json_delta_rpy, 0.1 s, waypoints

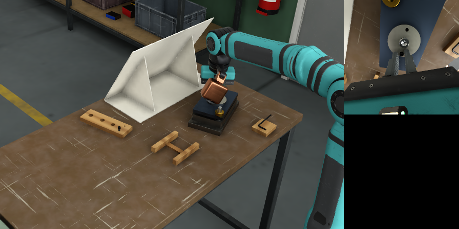R 581 -249 908, 0 0 -100, -82 -57 0, 16. Camera -39 1036 1831, 43 -70 -58, -83 -56 6

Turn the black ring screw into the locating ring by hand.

{"arm": {"position": {"x": 0.2, "y": 0.6, "z": -0.1}, "rotation": {"roll": 0.0, "pitch": 0.2, "yaw": -0.5}, "grip": 0.00}}
